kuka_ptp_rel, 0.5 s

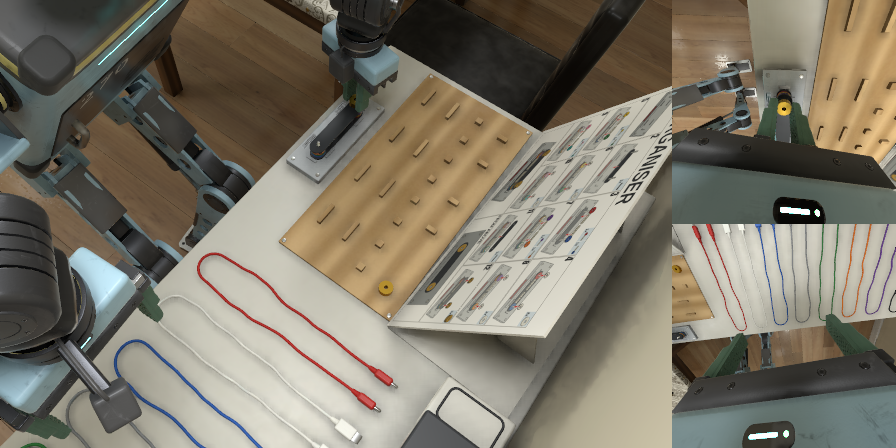R joints 146 65 -82 109 -68 114 -130, 425 -344 272, 0 1 -100, 0 -100 -1, 110. L joints 119 50 -90 135 88 -90 158, 370 185 49, 0 0 -100, 96 -28 0, 18. Torso joints 342. Base. Camera 660 -363 813, -23 40 -89, 84 53 2

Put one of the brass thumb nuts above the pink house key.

R: PTP_REL {A1 -0.37, A2 0.12, A3 -0.21, A4 0.20, A5 -0.22, A6 -0.35, A7 -0.07}
L: PTP_REL {A1 -0.06, A2 0.14, A3 -1.60, A4 0.17, A5 -1.40, A6 1.33, A7 -29.29}
L: GRIP(12.1)
SET_torso({t1 2.8})
